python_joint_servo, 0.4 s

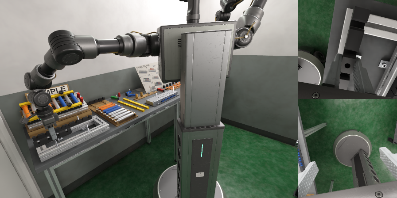R joints 170 34 -146 144 -44 38 -138, 316 -283 423, 0 0 -100, -62 -78 0, 110. L joints 81 134 -122 78 -53 14 -13, -128 751 101, 0 0 -100, 76 65 0, 20. Torso joints 805. Base. Camera -780 267 525, 93 -2 -38, -5 -100 -7
right.servo_j([2.963, 0.588, -2.546, 2.511, -0.770, 0.658, -2.409])
right.gripper.move(0.110)
left.servo_j([1.410, 2.333, -2.129, 1.353, -0.927, 0.241, -0.224])
left.gripper.move(0.020)
torso.move(0.805)
base.move(0.000, 0.000, 0.000)

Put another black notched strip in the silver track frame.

right.servo_j([2.963, 0.589, -2.546, 2.511, -0.771, 0.657, -2.410])
left.servo_j([1.506, 2.305, -2.239, 1.293, -0.883, 0.220, -0.241])
left.gripper.move(0.015)
